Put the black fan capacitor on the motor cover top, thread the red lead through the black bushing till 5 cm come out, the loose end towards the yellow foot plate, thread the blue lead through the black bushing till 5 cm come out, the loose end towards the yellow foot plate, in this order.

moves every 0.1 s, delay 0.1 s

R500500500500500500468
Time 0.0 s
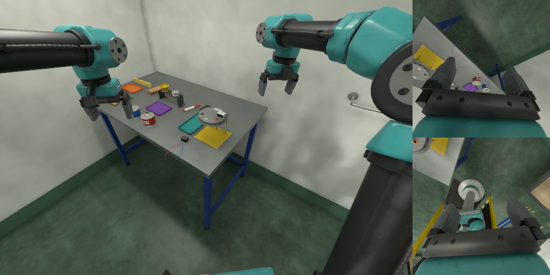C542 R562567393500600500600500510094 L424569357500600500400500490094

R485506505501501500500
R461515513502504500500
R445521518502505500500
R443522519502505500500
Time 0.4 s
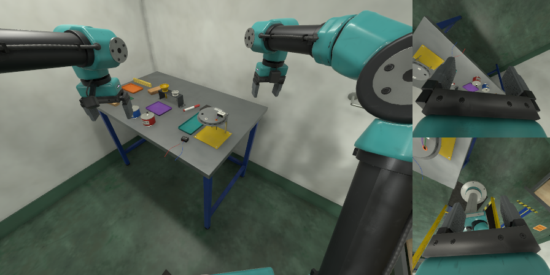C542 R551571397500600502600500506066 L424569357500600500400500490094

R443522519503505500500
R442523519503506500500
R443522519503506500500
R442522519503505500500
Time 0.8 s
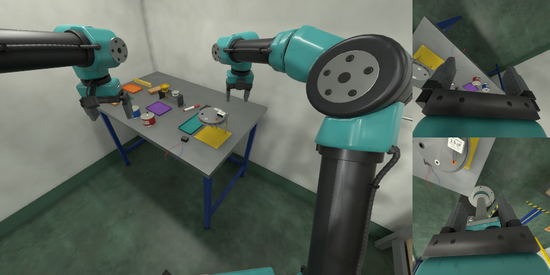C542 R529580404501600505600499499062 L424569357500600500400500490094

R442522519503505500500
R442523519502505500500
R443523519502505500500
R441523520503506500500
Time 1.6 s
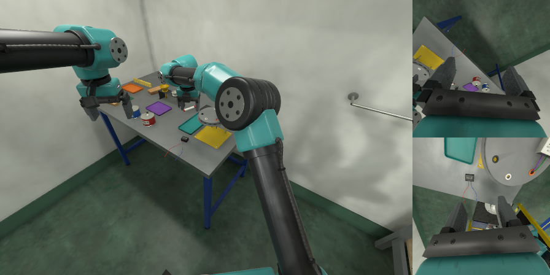C542 R476603421503599512598499481062 L424569357500600500400500490094

R471543511501508501500
R478549508501509500500
R485553506501509500500
R490556504500509500500
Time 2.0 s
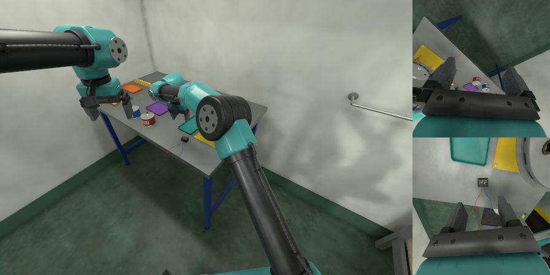C542 R464623426505599513595500468062 L424569357500600500400500490094

R496552503500507500500
R499548502500506500500
R502540501500505500500
R504533501500503500500
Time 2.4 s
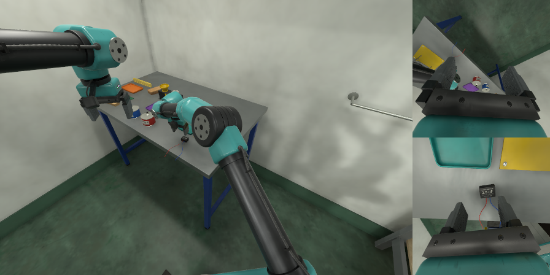C542 R463645427506599512591499458062 L424569357500600500400500490094

R503521501
R502511500
hold
hold
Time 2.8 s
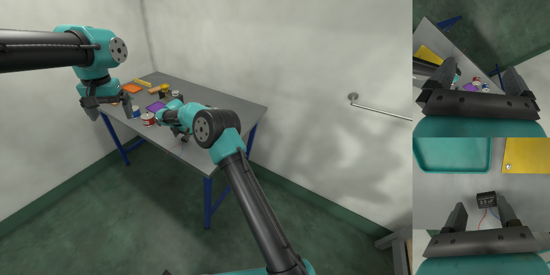C542 R464652427506599512590499457062 L424569357500600500400500490094

R501501500500501500500
R506503500500503500500
R511506500500504500492
R509511500
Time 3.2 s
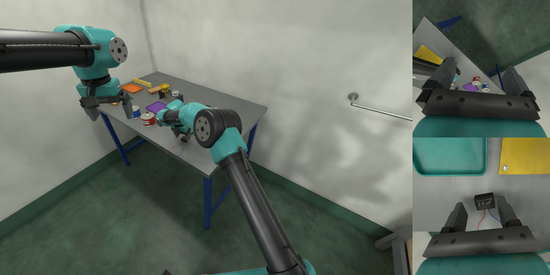C542 R465653427507599512589499454062 L424569357500600500400500490094

R503515500
R500511500
hold
hold
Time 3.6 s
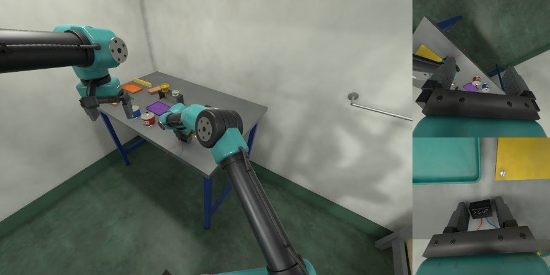C542 R467658427507599512588499453054 L424569357500600500400500490094

R500500500500500500460
R500500500500500500460
R500500500500500500460
R500500500500500500460
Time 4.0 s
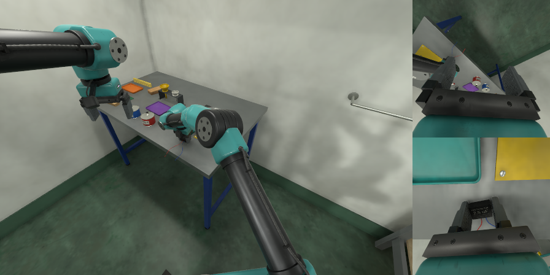C542 R467658427507599512588499453038 L424569357500600500400500490094

R500500500500500500490
R500500500500500500490
R500500500500500500490
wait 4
R495486499
R491471498500501500500
R490460497501502500500
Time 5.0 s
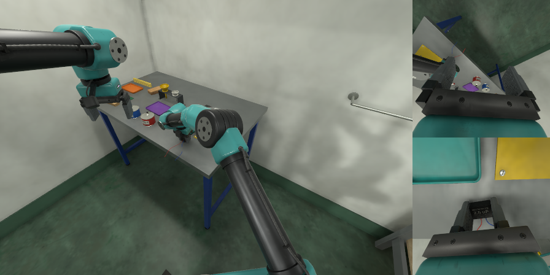C542 R466656427507599512588499453037 L424569357500600500400500490094

R493456496500504500500
R495449495500505500500
R497447494500506500500
R505452492500506500500
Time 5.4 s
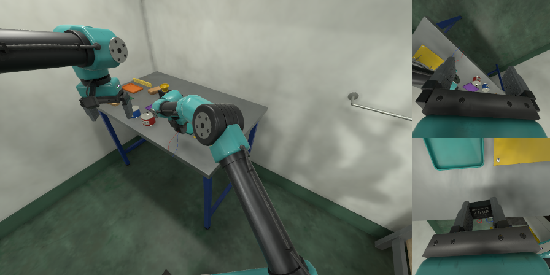C542 R463640425507599512586500449037 L424569357500600500400500490094

R513457490500505500500
R520459489499505500500
R525461489499505500500
R528469494500504500500
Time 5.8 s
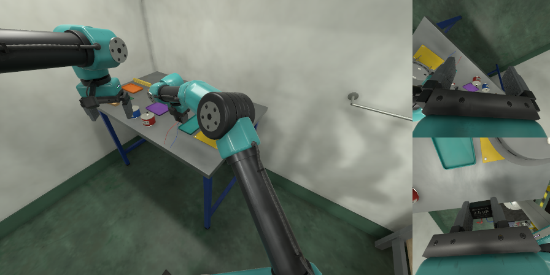C542 R468617421508599512581500442037 L424569357500600500400500490094

R529479501500503500500
R532491512500503500500
R536498521
R537503525500501500500
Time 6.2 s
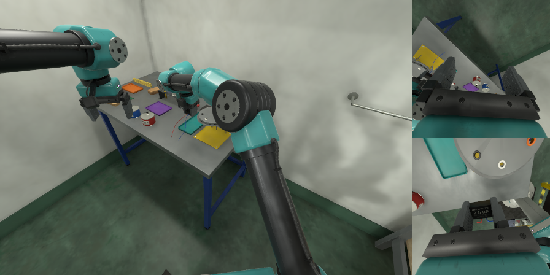C542 R479607420508599511578500438037 L424569357500600500400500490094

R533505524500501499500
R529505522500501499500
R524504518
R514502510
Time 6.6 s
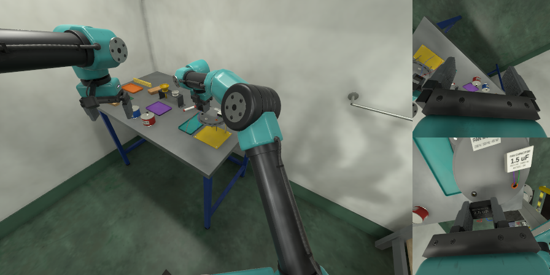C542 R495609432509599511577500436037 L424569357500600500400500490094

hold
R500500501
hold
hold
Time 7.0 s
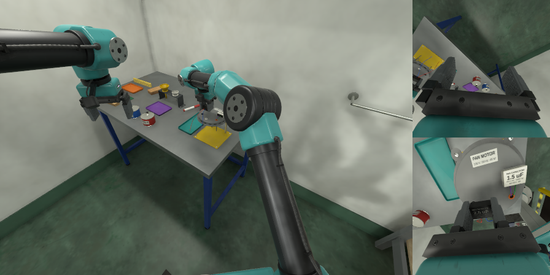C542 R499609434509599511577500436037 L424569357500600500400500490094

hold
hold
hold
hold
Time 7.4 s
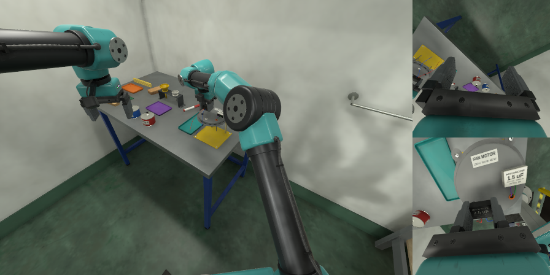C542 R499609435509599511577500436037 L424569357500600500400500490094

hold
hold
R504507506 L504508510494495493460
R508513512 L509515520488489487460
R509517513 L511519526486487484460
